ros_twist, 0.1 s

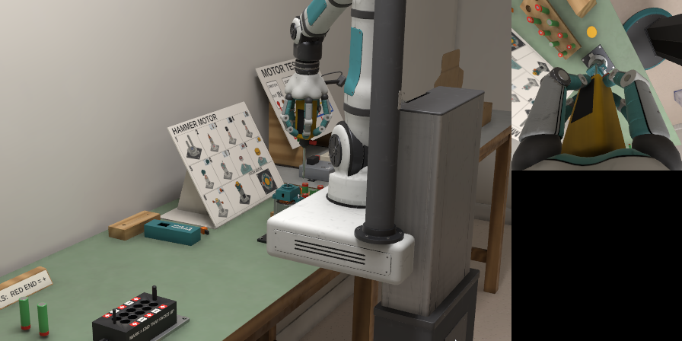R 336 -264 1142, 6 -8 -100, 0 100 -8, 38, tips 0 -28 145, 25 -8 145, 15 23 145, -14 23 145, -25 -7 145. Base. Camera -582 1463 1594, 50 -82 -27, -85 -52 0

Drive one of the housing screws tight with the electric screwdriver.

twist: {linear: {x: 0.009, y: 0.040, z: -0.095}, angular: {x: 0.18, y: 0.13, z: 0.00}}
gripper: {position: 0.024}
thumb: {thumb_x: 0.000, thumb_y: 0.000, thumb_z: 0.000}
index: {index_x: 0.000, index_y: 0.000, index_z: 0.000}
middle: {middle_x: 0.000, middle_y: 0.000, middle_z: 0.000}
ring: {ring_x: 0.000, ring_y: 0.000, ring_z: 0.000}
little: {little_x: 0.000, little_y: 0.000, little_z: 0.000}
cmd_vel: {linear: {x: 0.000, y: 0.000}, angular: {z: 0.00}}
